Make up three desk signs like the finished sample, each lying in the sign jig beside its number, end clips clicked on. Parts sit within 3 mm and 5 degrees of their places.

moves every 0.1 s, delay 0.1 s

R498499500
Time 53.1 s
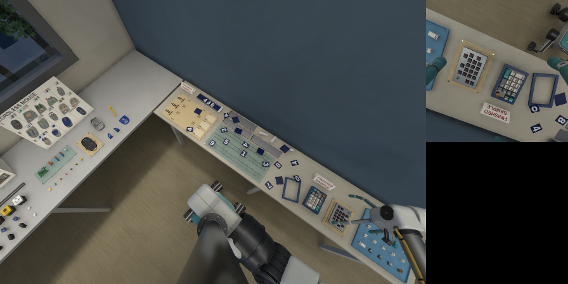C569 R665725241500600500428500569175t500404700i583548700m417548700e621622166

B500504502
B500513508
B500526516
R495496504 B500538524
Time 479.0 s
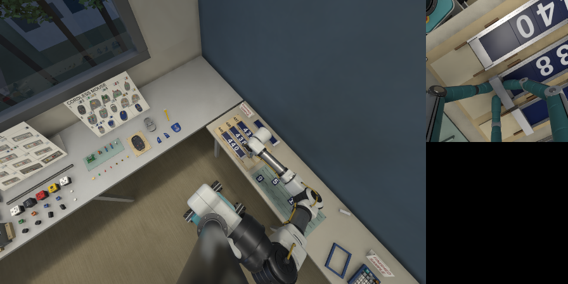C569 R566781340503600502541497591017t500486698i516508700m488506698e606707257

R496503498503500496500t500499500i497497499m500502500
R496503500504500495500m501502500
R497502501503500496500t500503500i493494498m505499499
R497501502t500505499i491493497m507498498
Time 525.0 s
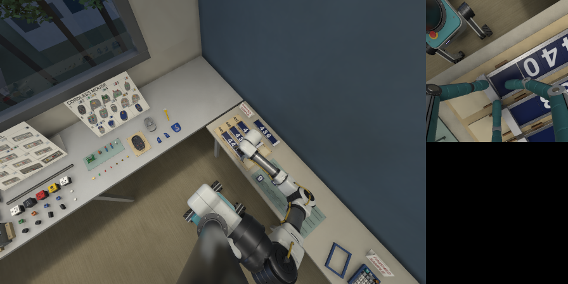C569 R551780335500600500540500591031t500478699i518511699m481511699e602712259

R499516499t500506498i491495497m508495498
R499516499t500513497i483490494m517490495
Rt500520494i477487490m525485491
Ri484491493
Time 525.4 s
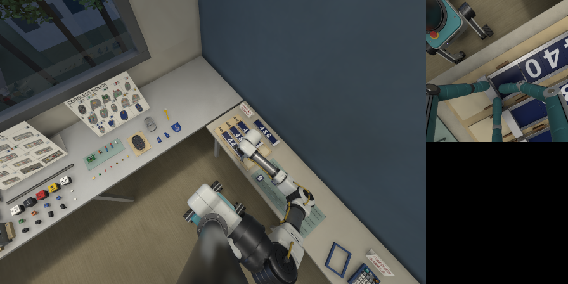C569 R551781335500600499540501592009t500482696i505503694m492504695e601712261

Rt500495505i515510506m487509506
hold
R501510502t500484508i514510505m485512506
R500503500t500484507i506504501m485511505
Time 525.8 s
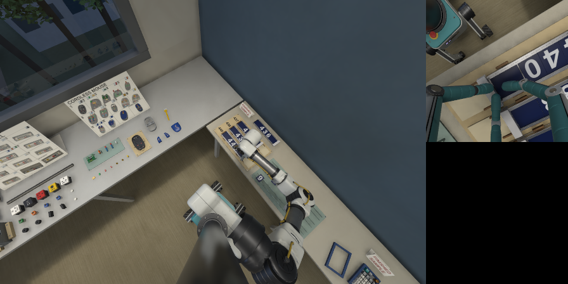C569 R551781336500600499540501592015t500487696i516509699m491503696e601713261

R500496498t500483506m485511504
R504495491t500483505m488509504
R507497484501500500500t500484504m492507503
R508502484504500502500m500501501
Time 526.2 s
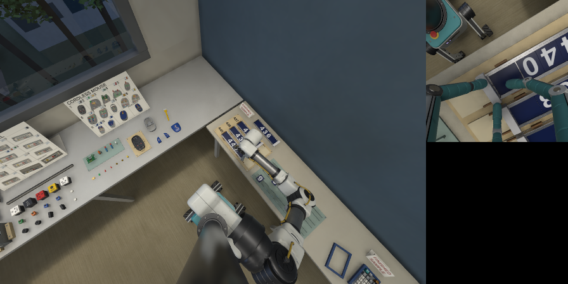C569 R552780334500600499540501592041t500472702i520512699m475515701e601712258

R506507489506500504500t500496500m505496498
R502511494506500504500t500500499m506495498
R499510498t500504498m505496498
R498507500t500508497i498499499
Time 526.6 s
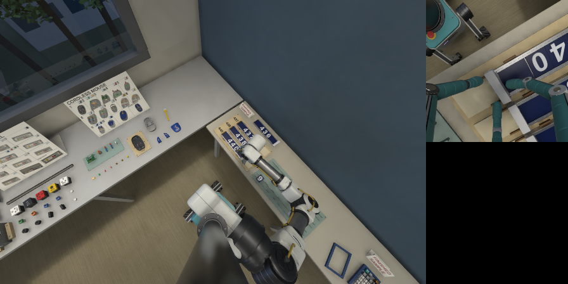C569 R553782331496600505540497591040t500468702i520512699m479512700e605714251

Rt500515496i490494497m509495497
R499504501t500520495i481489494m518490494
Rt500515496i483490494m516490494
Rt500511496i483491493m515493494
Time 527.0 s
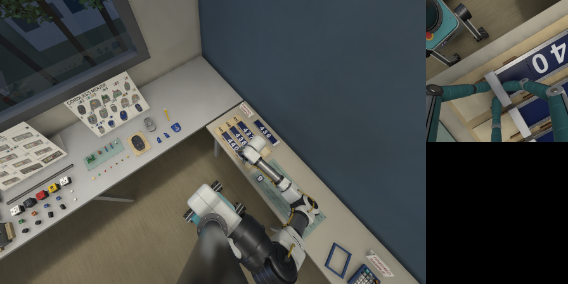C569 R553783331496600505540497591017t500484697i514508698m488505696e605715250

Ri482489493m511498497
Rt500512497i478485491m514498497
Ri477484490
R499498501i476484490m515499496
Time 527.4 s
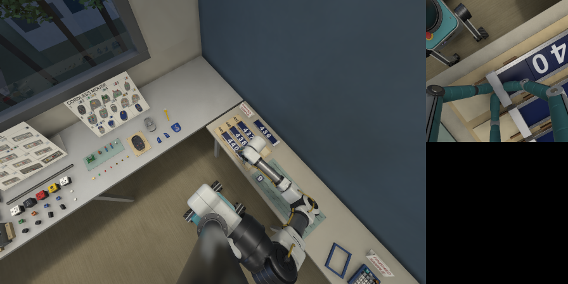C569 R553783331496600505540497591013t500487696i514509698m491501696e605715250

R498497501i476483490
Ri479485491m514501495
R498497500t500509497i481485492m513502496
Rt500507498i482486493m512504497
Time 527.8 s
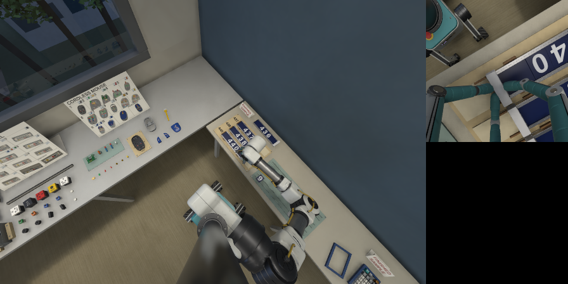C569 R553783331496600505540497591012t500488697i515509698m491501696e605715250

Rt500505498i484487493m510505497
Ri483491494m507498497
Rt500504499i484492495m506499498
R499498500t500505499i484491494m507499498
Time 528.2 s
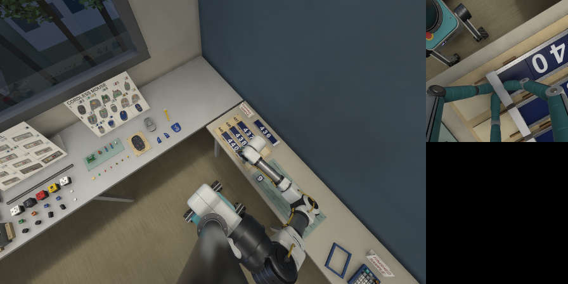C569 R553782331496600506540497591013t500488697i515509699m491501696e605715250

R499496499t500506498i484489494m509499497
R503493494i485489494m509500497
R510492486500501500500t500505499i487490495m507501498e513495487
R513493482t500504499
